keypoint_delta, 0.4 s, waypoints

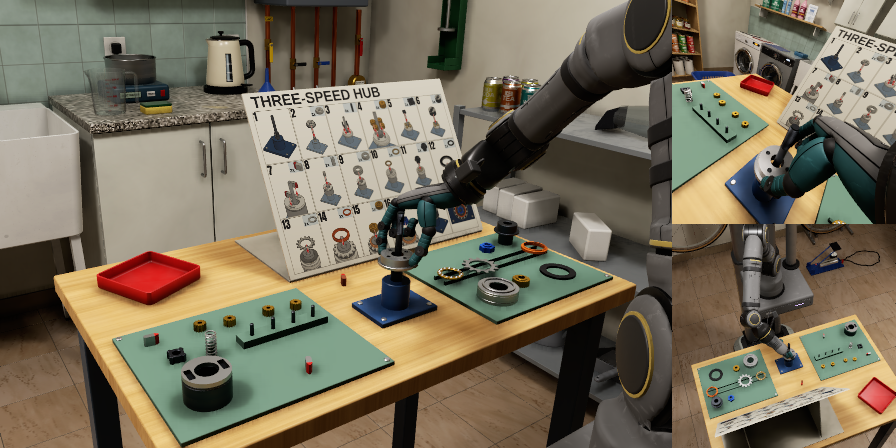R 94 342 793, -30 90 -31, -73 -1 68, 27, tips 12 12 104, 12 65 105, 5 38 53. Base. Camera 422, 1 36 93, 100 -3 0

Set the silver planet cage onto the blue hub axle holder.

R500512500489500510511500490t501514498i502486498m500500500 B500500500
